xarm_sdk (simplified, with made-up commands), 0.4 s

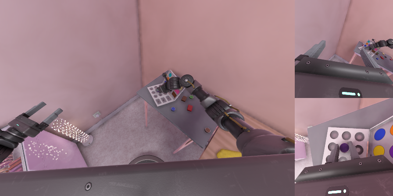R 682 -129 36, 51 37 -77, 59 -81 0, 30. L 391 435 255, 91 -41 -7, -40 -91 9, 110. Camera 125 -4 647, 61 -3 -79, -6 -100 0
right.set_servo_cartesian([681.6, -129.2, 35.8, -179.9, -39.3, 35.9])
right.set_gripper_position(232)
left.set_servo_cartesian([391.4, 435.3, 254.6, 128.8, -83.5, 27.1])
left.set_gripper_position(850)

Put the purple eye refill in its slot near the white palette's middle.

right.set_servo_cartesian([681.3, -129.1, 26.2, -180.0, -39.3, 36.0])
right.set_gripper_position(348)
left.set_servo_cartesian([391.3, 435.3, 254.9, 128.8, -83.6, 27.2])
